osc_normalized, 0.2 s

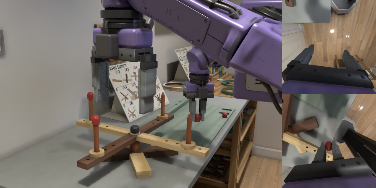R 275 -39 162, 0 1 -100, -82 -57 -1, 23. L 260 500 354, 0 1 -100, -98 21 0, 94. Base. Camera 7 935 490, 43 -87 -24, -89 -45 0

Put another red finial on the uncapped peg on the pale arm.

[-0.012, 0.210, 0.190, 0.000, -0.004, 0.089, 1.00, 0.000, 0.000, 0.000, 0.000, 0.000, 0.000, -1.00, 0.000, 0.000, 0.000]
